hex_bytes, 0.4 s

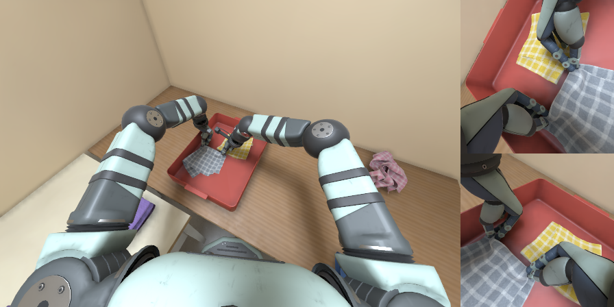R -34 605 427, -53 80 -28, 26 46 85, 0, tips 11 36 104, 19 39 104, 5 42 104, -8 37 47. L -129 605 477, -33 85 -41, -52 -52 -68, 0, tips 12 -33 104, 23 -40 105, 4 -43 103, -8 -36 47. Base. Head 5 55. Camera 639, 0 82 57, 100 0 0

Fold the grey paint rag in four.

800800800800800800FFF8008008008008008008008008008008008008027F47F6800800800E6B7E99648718296D98488107158467FF810846800800800800800
